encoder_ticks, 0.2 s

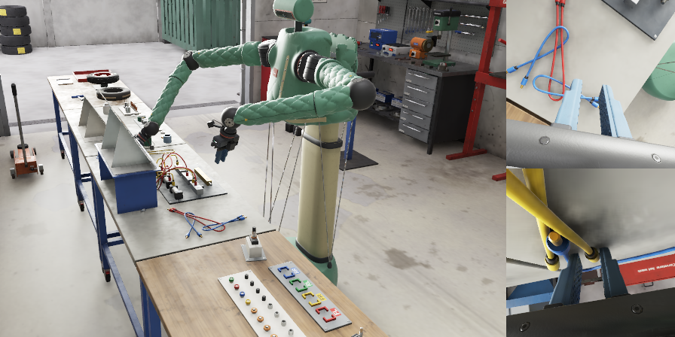R joints 76 56 -119 88 4 -30 -76, 871 -483 836, 76 -4 -65, 5 100 0, 22. L joints 104 77 -118 117 97 -59 -33, 655 417 1096, 12 -31 -94, -93 -36 0, 21. Torso joints 849. Base. Camera 1396 2229 1866, -41 -83 -38, -90 43 2
2917,2689,693,3054,2094,1702,1183,22,3235,2921,704,3378,3152,1376,1669,21,849,0,0,2048

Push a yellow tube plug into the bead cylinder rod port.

2917,2689,692,3054,2095,1702,1182,0,3235,2921,704,3378,3152,1376,1669,21,849,0,0,2048
